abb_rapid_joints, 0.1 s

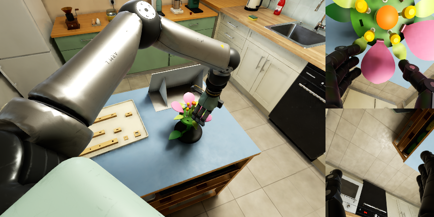R joints -11 146 19 103 -72 53 37, 464 -377 541, 0 0 -100, 0 100 0, 126, tips 0 -75 145, 23 74 147, 0 74 147, -23 74 147. L joints 104 15 -127 77 -61 19 -40, 619 142 206, 1 3 -100, 98 -22 0, 68, tips 0 43 145, 23 -41 146, 0 -43 147, -23 -41 146. Torso joints 911. Base. Head 34 48. Camera 122 42 776, 56 37 -74, 55 -83 0
T_ROB_R: MoveAbsJ [-11.0,146.3,19.0,102.7,-72.2,52.7,37.4], vmax, fine, tool0;
T_ROB_R: g_MoveTo 126.1;
T_ROB_R: Set_thumb [0.0,-75.3,145.1];
T_ROB_R: Set_index [23.0,73.6,146.7];
T_ROB_R: Set_middle [0.0,73.6,146.7];
T_ROB_R: Set_ring [-23.0,73.6,146.7];
T_ROB_L: MoveAbsJ [104.3,15.0,-127.2,76.6,-61.4,19.4,-40.5], vmax, fine, tool0;
T_ROB_L: g_MoveTo 68.1;
T_ROB_L: Set_thumb [0.0,42.7,145.1];
T_ROB_L: Set_index [23.0,-41.5,146.2];
T_ROB_L: Set_middle [0.0,-43.1,147.0];
T_ROB_L: Set_ring [-23.0,-41.4,146.1];
Set_torso [910.8];
Set_base [0.0,0.0,0.0];
Set_head [33.5,47.8];

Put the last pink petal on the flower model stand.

T_ROB_L: MoveAbsJ [104.6,15.2,-127.1,76.9,-61.6,19.5,-40.4], vmax, fine, tool0;
T_ROB_L: g_MoveTo 68.0;
T_ROB_L: Set_thumb [0.0,43.4,145.1];
T_ROB_L: Set_index [23.0,-41.3,146.2];
T_ROB_L: Set_middle [0.0,-42.2,147.0];
T_ROB_L: Set_ring [-23.0,-41.1,146.1];
Set_head [33.6,47.7];
